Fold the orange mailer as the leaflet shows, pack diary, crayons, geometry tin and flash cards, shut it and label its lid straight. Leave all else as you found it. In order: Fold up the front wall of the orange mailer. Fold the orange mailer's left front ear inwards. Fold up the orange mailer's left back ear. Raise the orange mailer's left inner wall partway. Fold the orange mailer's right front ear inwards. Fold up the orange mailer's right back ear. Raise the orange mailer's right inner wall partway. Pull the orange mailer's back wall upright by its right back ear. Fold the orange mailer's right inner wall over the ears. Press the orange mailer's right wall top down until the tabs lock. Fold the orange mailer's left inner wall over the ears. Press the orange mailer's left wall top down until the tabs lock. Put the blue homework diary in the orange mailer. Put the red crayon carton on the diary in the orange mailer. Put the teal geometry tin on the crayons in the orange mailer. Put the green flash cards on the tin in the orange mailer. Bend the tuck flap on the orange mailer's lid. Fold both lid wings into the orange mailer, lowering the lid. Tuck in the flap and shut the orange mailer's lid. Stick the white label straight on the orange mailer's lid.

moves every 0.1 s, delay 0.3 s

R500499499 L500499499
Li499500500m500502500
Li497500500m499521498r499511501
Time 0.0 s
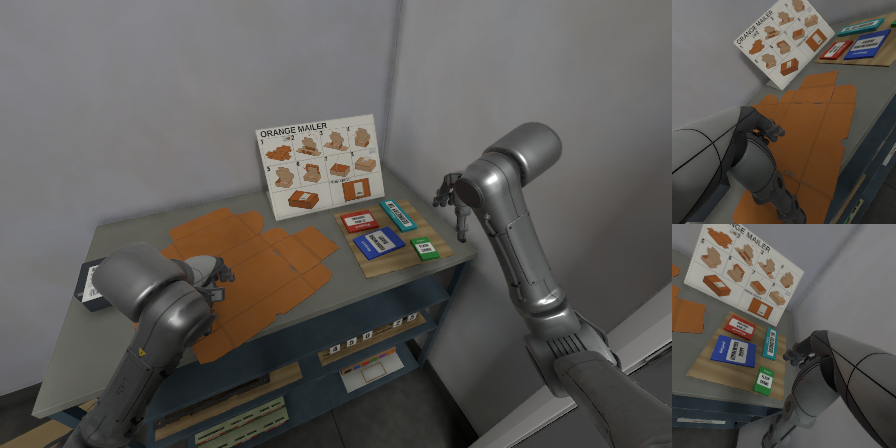C540 R564598373500600500494500600104t509490633i525612635m507613635r489613631e597615304 L442622333500600500506500400104t509510633i525388635m506387635r489387631e407636263 E498540

Li494500500m498547484r499545493
Li493500500m500559458r500563468
Lm501543454r501555443
Li497500500m502519466r502526449
hold
Lm500501493
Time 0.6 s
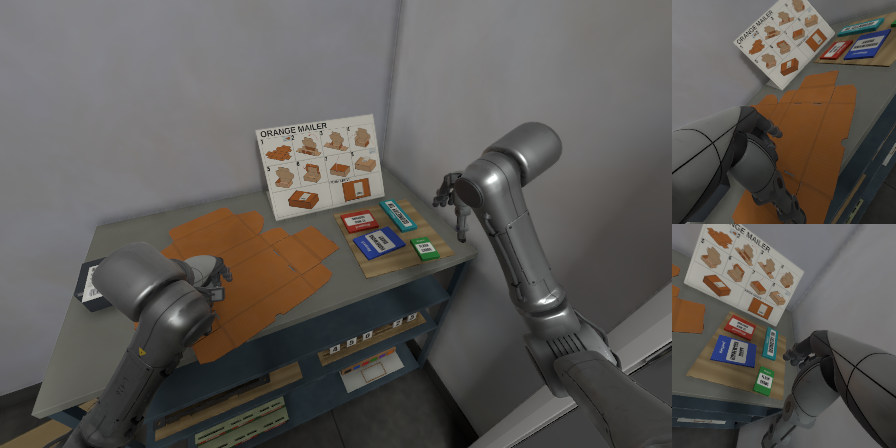C540 R564598373500600500494500600104t509490633i525612635m507613635r489613631e597615304 L442622333500600500506500400078t509510633i518387634m505444607r487443613e407636263 E498540

Lm500500495r500500497
Ri499500500m500498500
Ri497500500m499479498r500489501
Ri494500500m498453484r499455493
Ri493500499m500441458r499437468
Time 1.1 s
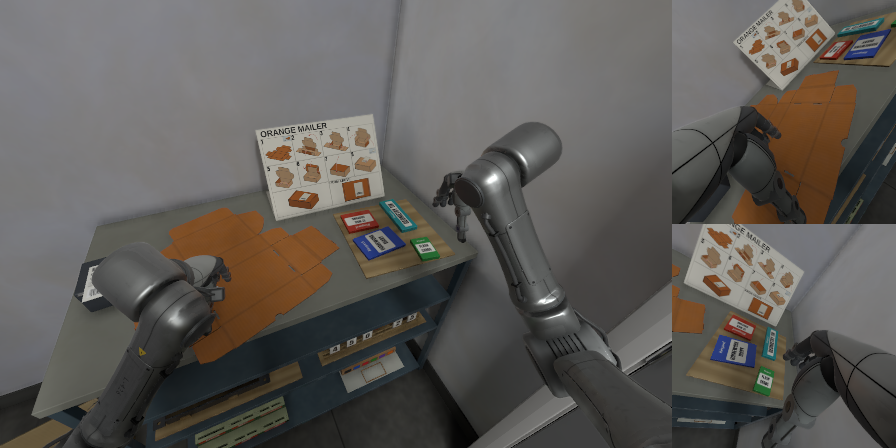C540 R564598373500600500494500600104t509490633i525612635m507613635r489613631e597615304 L442622333500600500506500400073t509510633i516388634m506453581r489457572e407636263 E498540

Rm501457454r500445443
Rm502481466r501474449
Rr501494475
Rm500499493r501499493
Rm500500495r501501497
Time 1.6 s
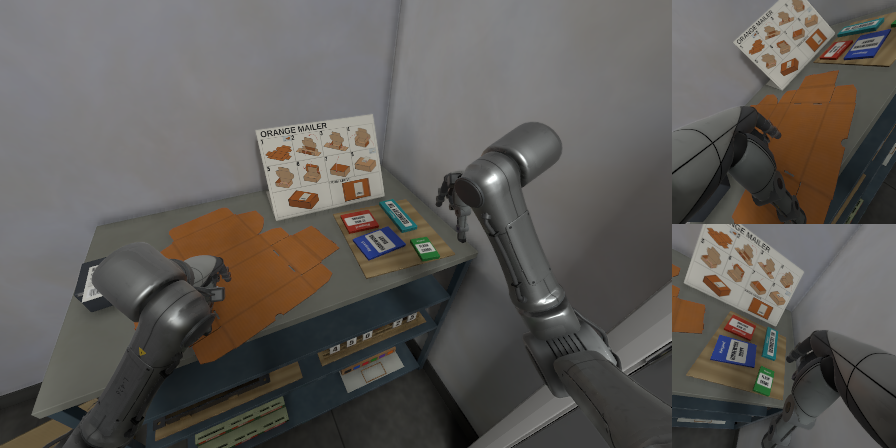C540 R564598373500600500494500600074t509490633i517612634m506549592r488544589e597615304 L442622333500600500506500400073t509510633i516388634m506453580r489457571e407636263 E498540

R500500499 L500500499
R500505499r500501498e500506500 L500505499e500506500
R500513498e500514501 L500514499e500514501
R500521499e500521500 L500521499e500521500
R500523499e500523500 L500523499e500522499
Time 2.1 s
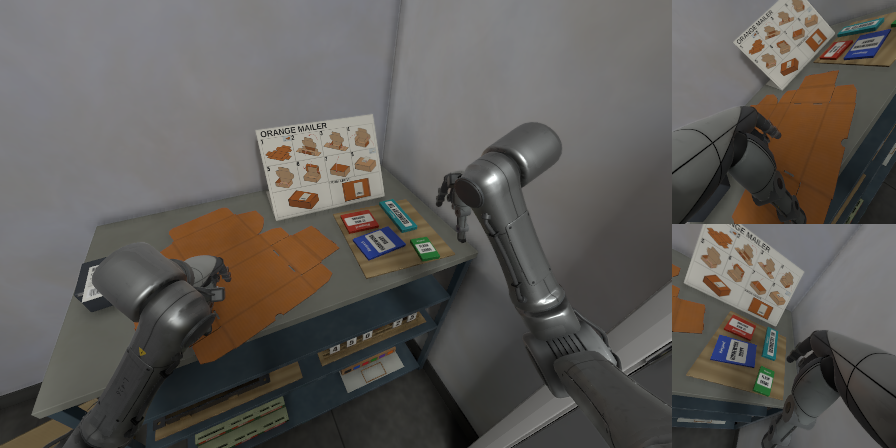C540 R564598373500600500494500600074t509490633i517612634m507547581r490544572e597615304 L442622333500600500506500400073t509510633i516388634m506453580r489457571e407636263 E498540

R500520499e499521501 L500520499e500521501
R500513498e499516502 L500514499e500516503
R499505499 Le500508503
hold
hold
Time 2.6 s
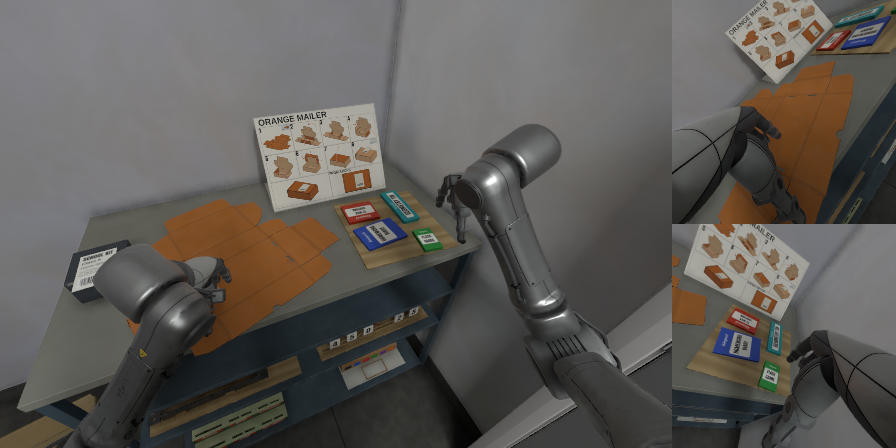C540 R564598373500600500494500600074t509490633i517612634m507547581r489544572e597615304 L442622333500600500506500400073t509510633i516388634m506453580r489457571e407636263 E498540

hold
hold
hold
B500499504
B499496514
B497492528
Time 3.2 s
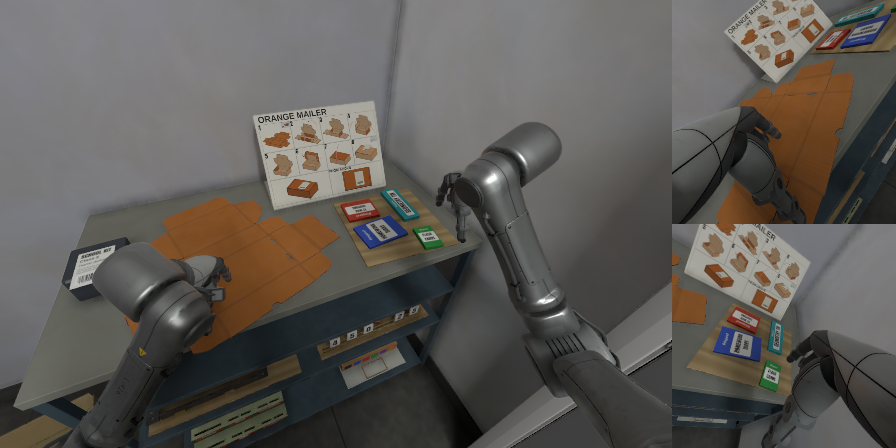C540 R563598373500600500494500600074t509490633i517612634m507547581r489544572e597615304 L442622333500600500506500400073t509510633i516388634m506453580r489457571e407636263 E498540

B496488542
B495484553
B495481563
L500499499 B494479571
B494478576
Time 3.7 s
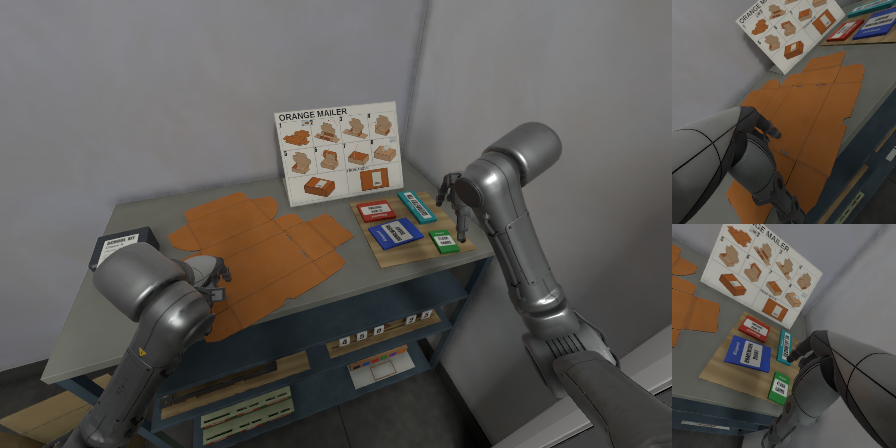C540 R563598373500600500494500600074t509490633i517612634m507547581r489544572e598615303 L442622333500600500506500400073t509510633i516388634m506453580r489457571e407636265 E498540

B494477578
B494477579
B494478577
B494479571
B495481564
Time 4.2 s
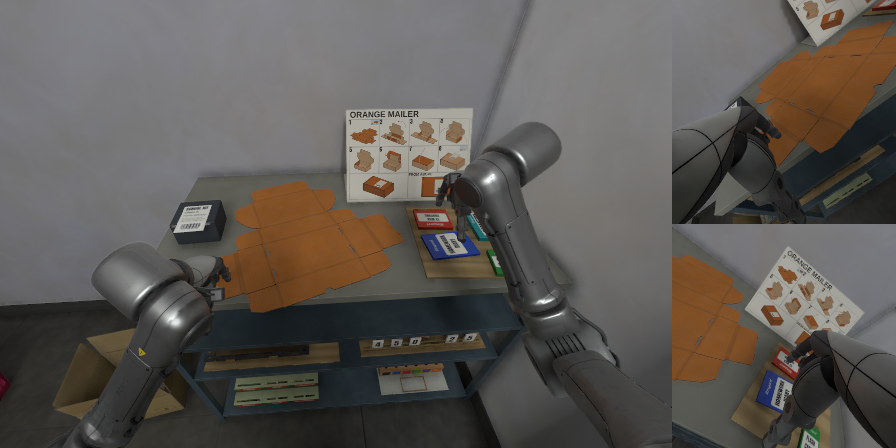C540 R563598373500600500494500600074t509490633i517612634m507547581r489544572e598615302 L442622333500600500506500400073t509510633i516388634m506453580r489457571e407636267 E498540

B495484554
B496488544
B497491531
B499495517
R500499499
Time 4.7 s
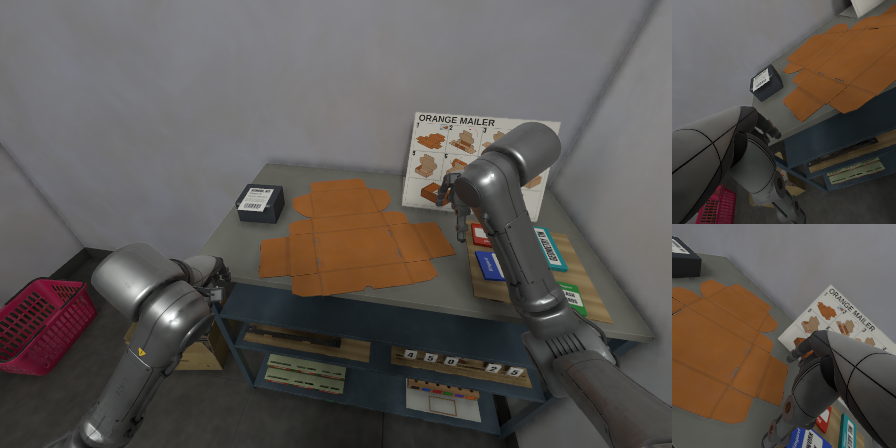C540 R563598373500600500494500600074t509490633i517612634m507547581r489544572e598615303 L442622333500600500506500400073t509510633i516388634m506453580r489457571e406636265 E498540

hold
hold
hold
hold
hold
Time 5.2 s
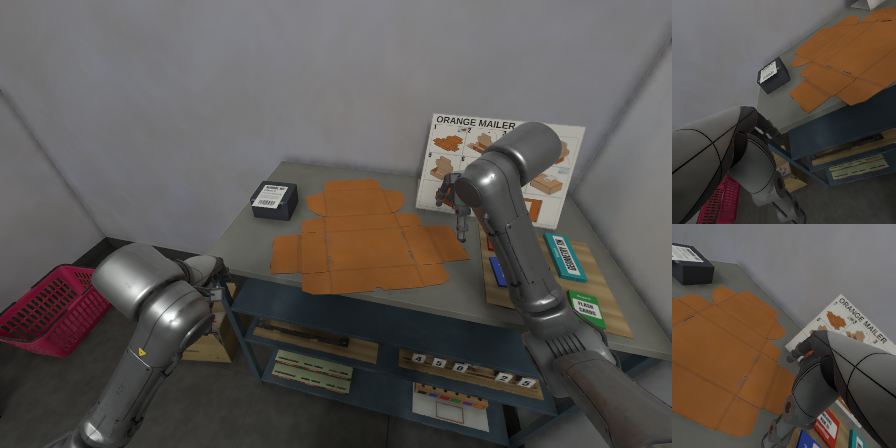C540 R563598373500600500494500600074t509490633i517612634m507547581r489544572e597615304 L442622333500600500506500400073t509510633i516388634m506453580r489457571e407636263 E498540

hold
E490502
E467507
E443512
E432514
E445511
hold
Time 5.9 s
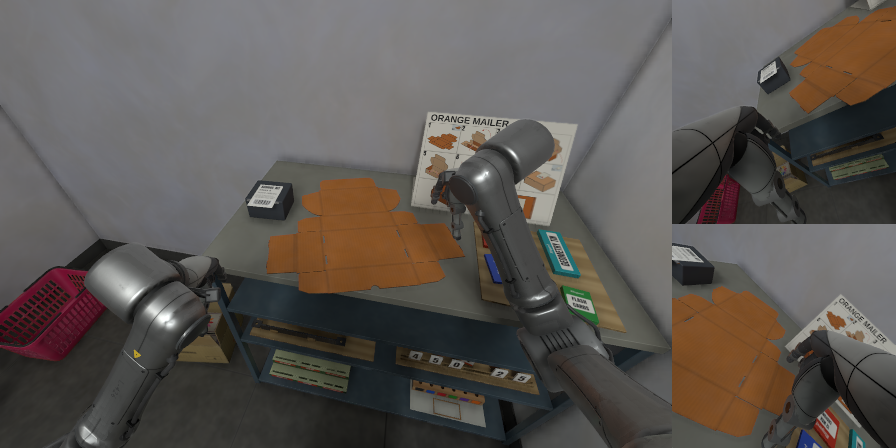C540 R558598375500600500491500600074t509490633i517612634m507547581r489544572e594615308 L438622331500600500509500400073t509510633i516388634m506453580r489457571e405636260 E496541

hold
hold
hold
hold
hold
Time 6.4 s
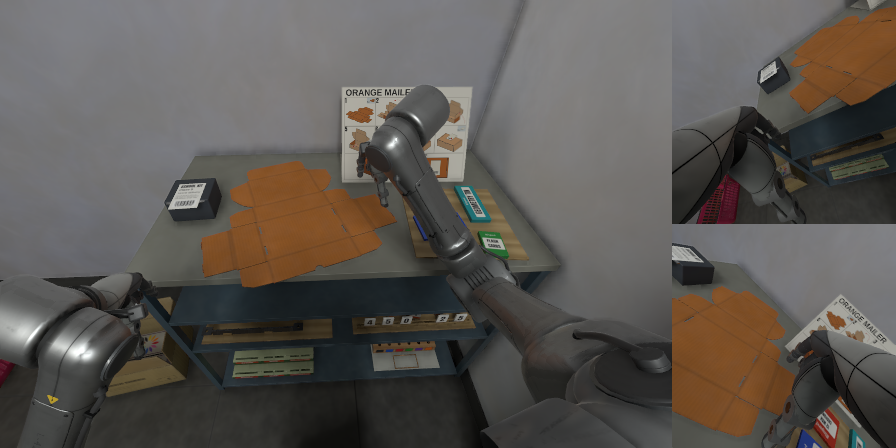C543 R520597385500600500466500594074t509490633i517612634m507547581r489544572e572614328 L415621312500600500534500406073t509510633i516388634m506453580r489457571e401635235 E481543

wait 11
R497505511502494501500t500503501i499495502e516494501 L507499511502503500500t501497501i500505501
R494511524503488503500t501506501i499490502e531488502 L513499523504507500500t501494501i500508501
R494515531503485504500t502509500i500487501e532486502 L517499529505509501500t502491501i500511501
R495514531504485504500t502511500i500488500e518492500 L517499529505509501500t502489500i500510500
R493514530504485504500t502510500i500491498e507497500 L516499529506509500500t502490500i500510499
R493514530504485504500t502510498i500491495 L516499528506509500500t502491498i500510495
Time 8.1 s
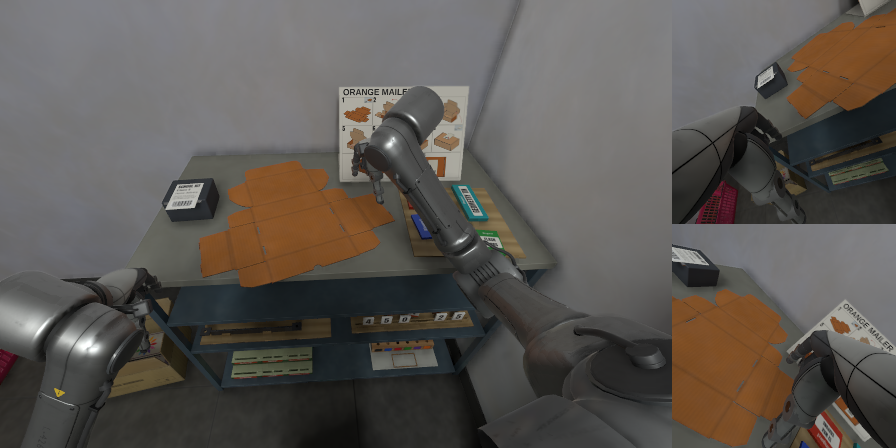C543 R518599390499600502458498591069t509493634i516608635m507547581r489544572e578612329 L417621317500600502530502405068t509507634i516393635m506453580r489457571e401635237 E481544

R493514530505485504500t502510495i500491492 L516499528506508500500t502491495i500511492
R493514530505485505500t502510492i500491490 L516498529506508500500t502490492i500510490
R493515531505485505500t502510490i500491493 L516500529506509500500t502490490i500510493
R492516531504485504500t502510493i500496496 L516502528506509500500t502490493i500504496
R492519530504485504500t501502497i501496499 L516506527505509500500t501497496i500504498
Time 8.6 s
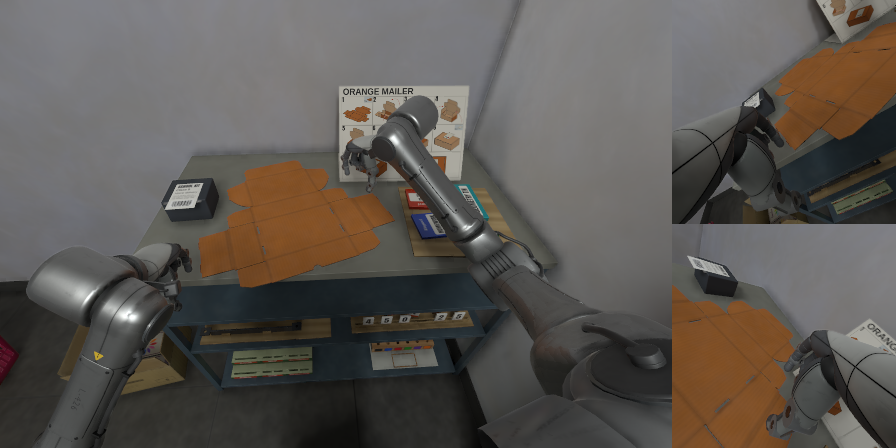C543 R514606406492600506436490576042t512510632i516589631m507547581r489544572e582608330 L425620333500599511515511402043t512491632i516411631m506453580r489457571e403633244 E481544

R492523530505485504500t500500499 L515510527505508500500i500502500
R493528529505486504500i500498500 L514514525505507500500t500501499i500502500
R493532528504486503500t501502499 L513518523505507500500t500499500
R493535526504487503500t501504500 L512521522505507500500t501496500
R494533523504489503500t500502500i500497499m500500499r500500499 L510522520505506500500t500498500i500503499m500500499
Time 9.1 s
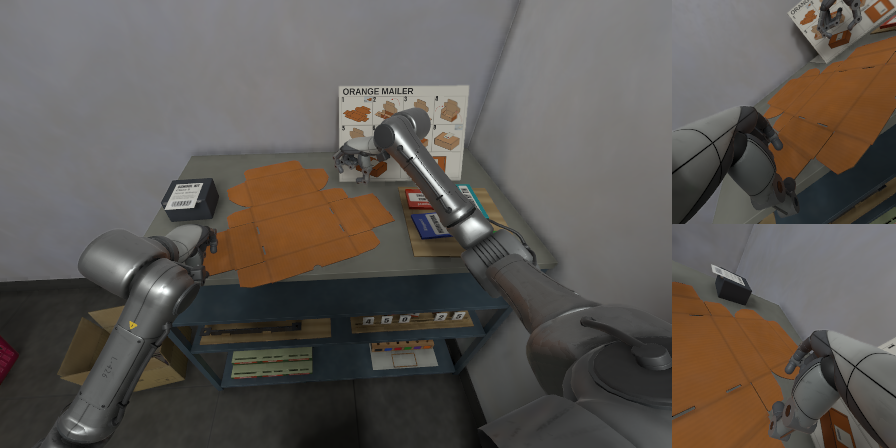C543 R509616422483598508419481555028t514519623i517580624m507547581r489544572e578604335 L433623348501598519500519402028t514481622i517421623m506453580r489457571e404632250 E481544

R496521513503493502500t500507499i501491498m500500497r500500497 L506514511503504500500t500493499i501508498m500500497r500499498
R499507504t500501500i500501500m500501500r501500500 L503505503t500499500i500499500m500499500r501500500
Ri500503501m500500501r500500501 Lt500499500m500500501r500500501
R500498498i499505501 Li499495501
hold
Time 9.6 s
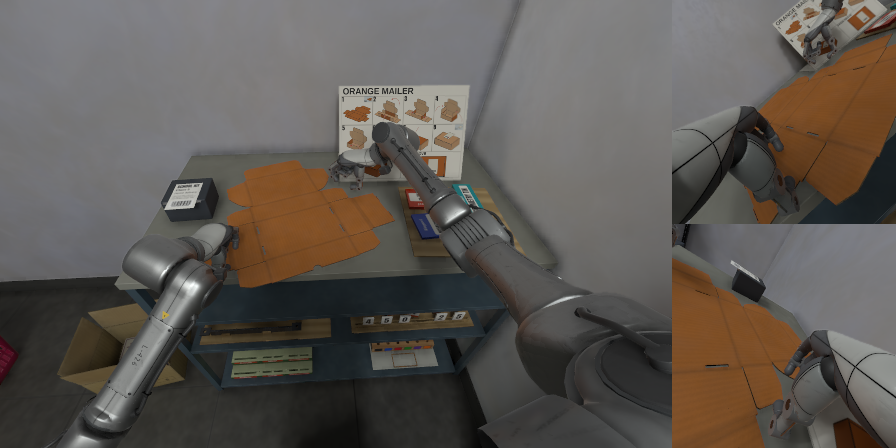C543 R506632434476597509410474536023t515522622i517576623m507547579r489544570e568597340 L439632359503597525489525404023t515478622i517424623m507453579r489457571e407633250 E481544

hold
L499499499
R499498498 L498499498
hold
R499498498
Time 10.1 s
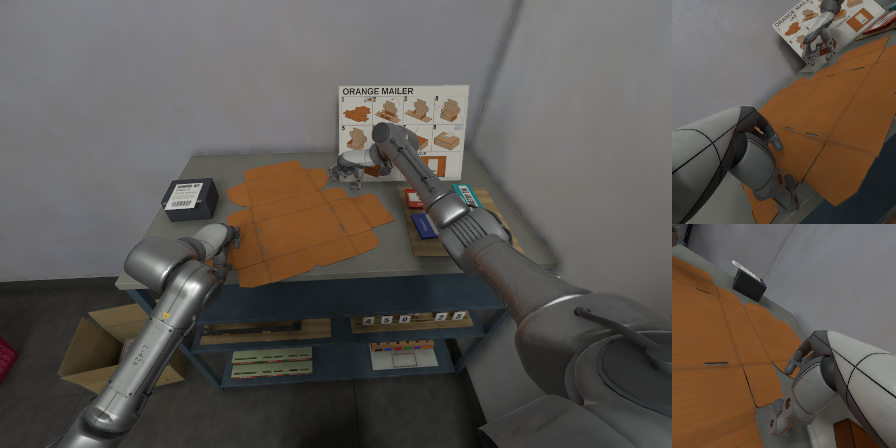C543 R506633435476597510410474536024t515523622i517579624m507547580r489544571e567597341 L439632359503597525489525404024t515477622i517421623m506453580r489457572e407633250 E481544

L500499499
hold
R500502499 L500502499
R500508499 L500508500
R500513499 L500514500
R499516498 L500517500
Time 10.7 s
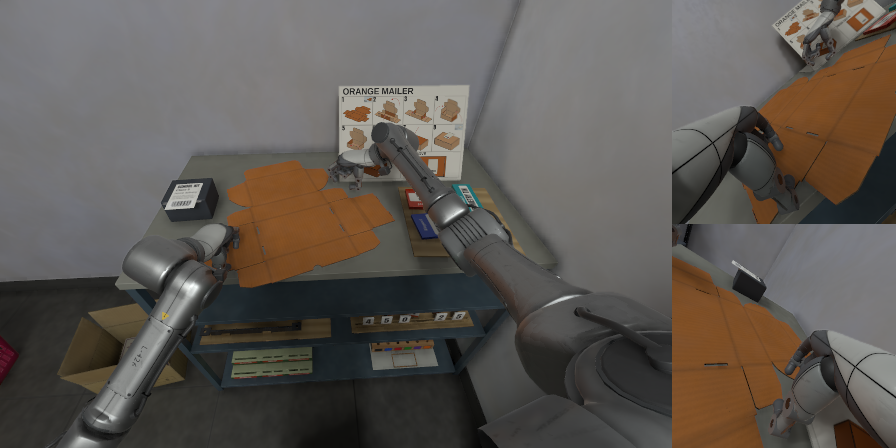C543 R505632435476597510410474536024t515523622i517579624m507547580r489544571e567597341 L439632359503597525489525404024t515477622i517421623m507453580r489457572e407633250 E481544

R499514497 L501514501
R498507495 L502507502
R497502494 L503502504
R496502493 L504502505
R498502489500502500500 L501502502501501500500
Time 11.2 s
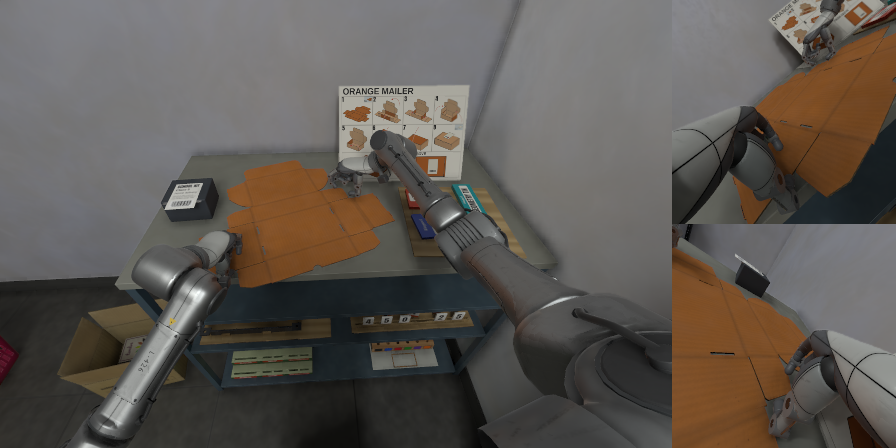C543 R505639435476597510410474536024t515523622i517579624m507547580r489544571e566598340 L439639360503597525489525404024t515477622i517421623m506453580r489457572e408634248 E481544

R501502480500504500500 L495502494501504500500
R502502471500506500500 L490502489501506500500t500500501
R502502468500507501500 L489502487500507499500
R502501475499506501500t500500501 L490501487500505499500t500500502
R503500490499503501500 L492500489
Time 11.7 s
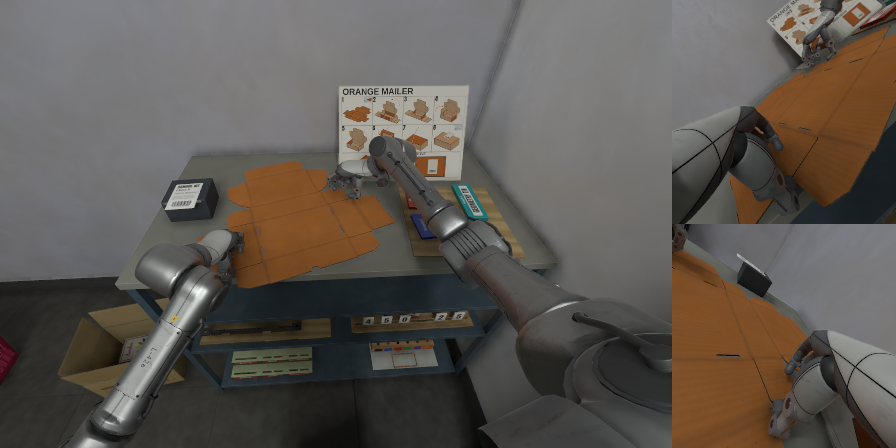C543 R505639431477597511411475538024t515522622i517579624m507547580r489544571e569603337 L439639360503597525486526404024t515478621i517421623m507453580r489457572e407634248 E481544

R503499500 L494499493501501500500
hold
R501499500
Lt500502500
Lt500503500
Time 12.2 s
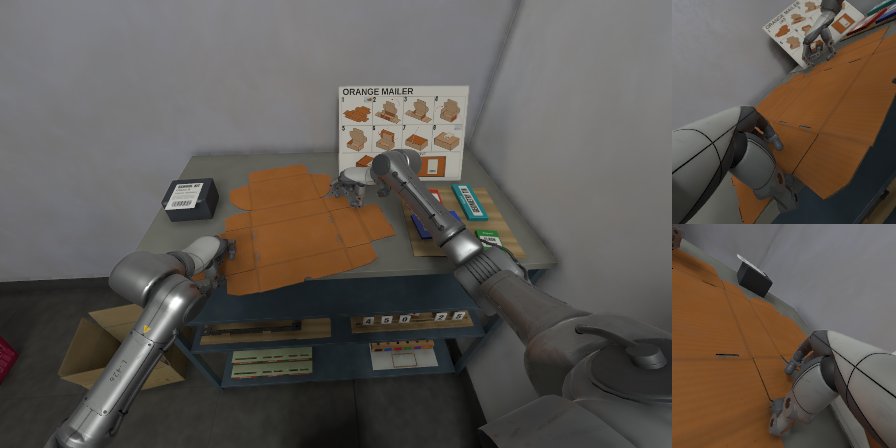C543 R507639423477597512414475544024t515523622i517579624m507547580r489544571e576611330 L435639355505597525480526406023t515476623i517421623m506453580r489457572e401633243 E481544

R497491497500499500500t499496500i499503500 L505494495501501499500
R492477495500498499500t498491503i499507503 L515484489503502499500
R483473488499495496500t497488506i499510506 L527481484506503498500t500501500
R475483477498493494500t497487508i500509508 L538488480508505498500t500499500
R468495469497491493500t498491508i501509508 L544495479509506497500
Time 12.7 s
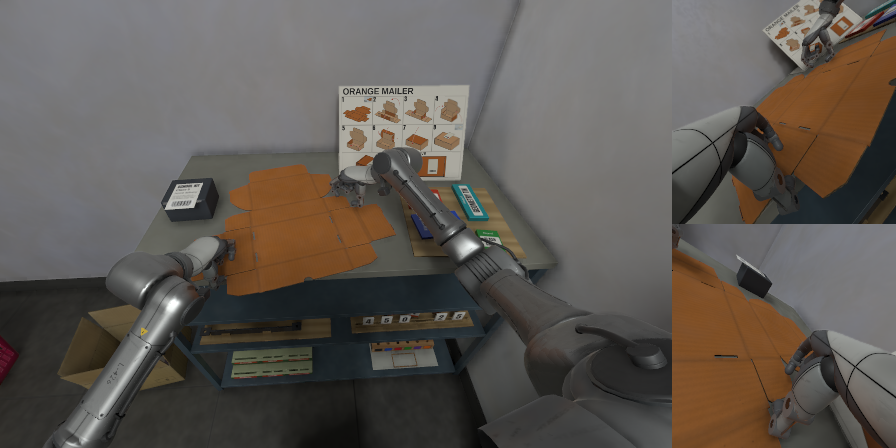C543 R507637422477597511414475544026t515521623i517580624m507547580r489544571e576611330 L436637354506596526479527406025t515478623i517421623m507453580r489457572e401633242 E481544

R466499467497490492500t498493505i500510506 L547498479509506497500
R465500467497490492500t499493502i500509503 L546503482508506497500
R466500467497491492500 L541512487508506497500
R466499468497491492500t499497500 L534520493507506497500
R465499467497490493500 L525526499506504498500
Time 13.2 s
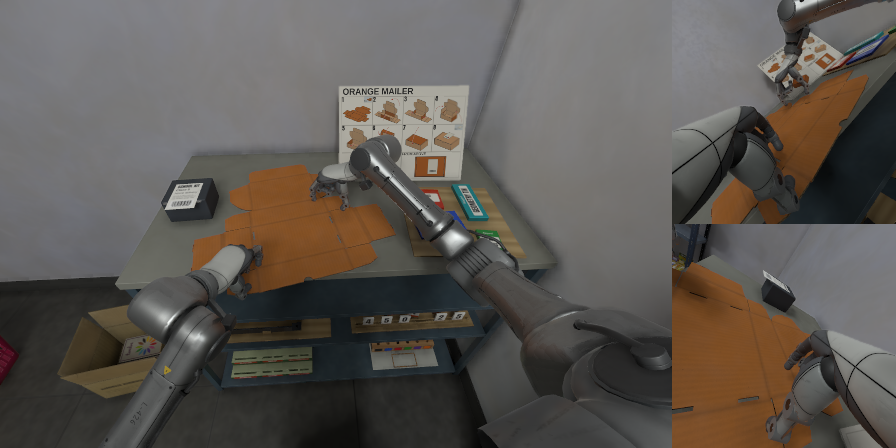C543 R493631409488599505406487532051t511505633i516597635m507547580r489544571e572609333 L457633345512591539472541413024t515478623i517421623m506453580r489457572e410639236 E481544

R473500474498492494500 L514522502504503498500
R486500486 L506512501
R497499496
hold
hold
